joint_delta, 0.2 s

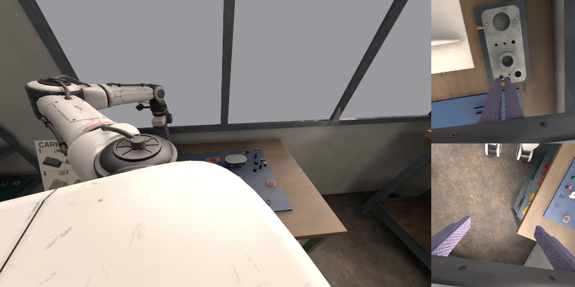R joints 132 5 -105 69 132 -97 61, 441 4 423, 0 0 -100, 0 100 0, 128. L joints 79 128 -96 84 99 -76 -61, 72 717 131, 0 0 -100, 28 96 0, 7. Torso joints 385. Base. Head 70 38. Camera 100 81 587, 27 74 -61, 94 -34 0

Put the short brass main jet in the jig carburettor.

R500500500499500499500500 L514493477402513500408498 B500500500 E500500
